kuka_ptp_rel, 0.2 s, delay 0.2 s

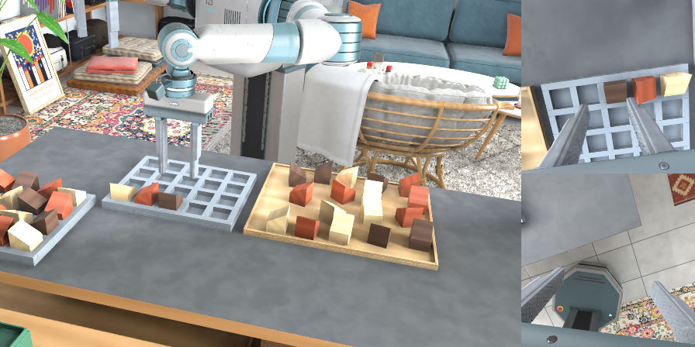R joints 108 29 -80 109 -69 102 -96, 514 -94 256, 0 0 -100, 0 -100 0, 128. L joints 101 50 -100 84 97 -89 60, 672 393 107, 1 0 -100, 46 -89 0, 56. Torso joints 620. Base. Camera 1329 1114 620, -70 -54 -47, -64 77 7

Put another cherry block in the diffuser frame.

R: PTP_REL {A1 -0.04, A2 0.03, A3 -0.01, A4 -0.03, A5 -0.03, A6 0.00, A7 -0.06}
L: PTP_REL {A1 0.55, A2 6.08, A3 0.55, A4 4.33, A5 -0.74, A6 -1.29, A7 -1.58}
L: GRIP(55.8)
